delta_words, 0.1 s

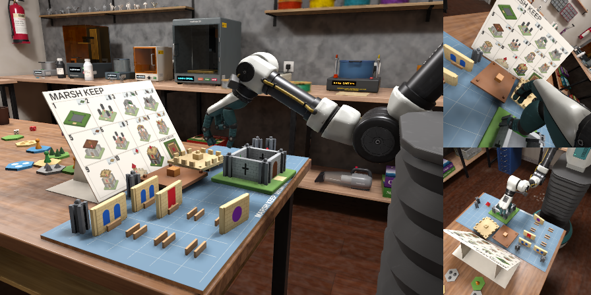R -3 230 876, 0 100 0, -86 0 51, 39, tips 15 19 124, 24 74 125, 6 74 125, -10 41 65, -22 40 59. Base. Camera 357, 0 27 96, 100 0 0

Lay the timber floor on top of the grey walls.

R left 53 near 1 tipaway 0t500500500i500501500m500501500r500499501l500500500 B500500500
